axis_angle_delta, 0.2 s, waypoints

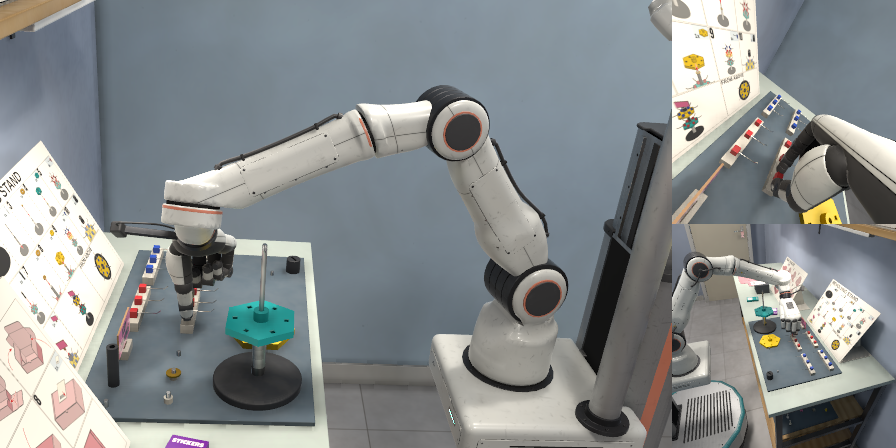R 662 -22 55, 0 -3 -100, 0 -100 3, 0, tips 21 48 176, 23 78 178, 9 62 100, -14 57 89, -30 56 80. Base. Camera 543 1111 721, -11 -91 -40, -99 8 9

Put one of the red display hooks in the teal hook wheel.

position: -0.5 0.0 1.5; rotation: -0.49 -0.67 0.56 0.1; gripper: 0.0; thumb: 0.1 0.9 -0.2; index: 0.1 -0.8 -0.3; middle: 0.0 0.0 -0.4; ring: 0.0 0.1 -0.4; little: 0.1 0.0 -0.3
base: 0.0 0.0 0.0
